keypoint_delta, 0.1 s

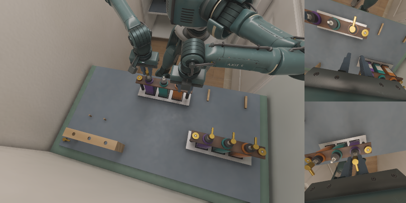R -75 574 394, 0 100 0, -97 0 22, 18. L 79 538 279, 0 100 0, 97 0 -23, 27. Base. Camera 783, -8 91 40, 100 9 0

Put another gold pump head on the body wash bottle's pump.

R500508500492500502508500498 L500500501500500499500500499 B500500500
